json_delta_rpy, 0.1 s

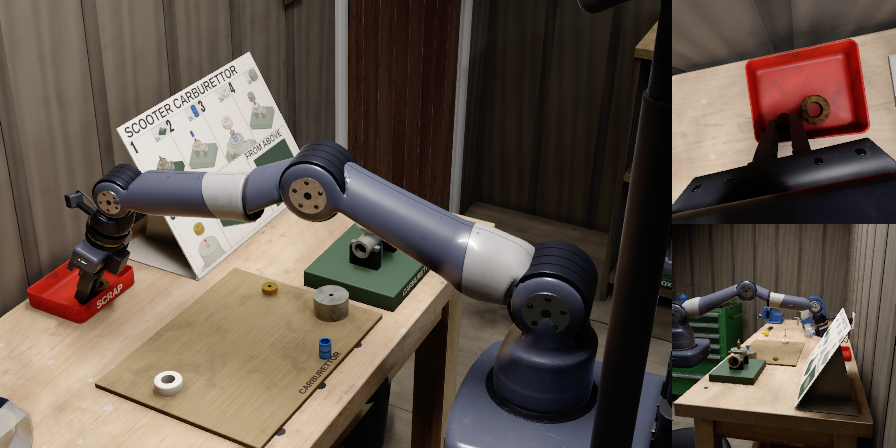R 825 43 41, 40 1 -92, 1 -100 -1, 18. Base. Camera -122 1259 1017, 33 -80 -50, -93 -38 0

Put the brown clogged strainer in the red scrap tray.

{"arm": {"grip": 0.29}}
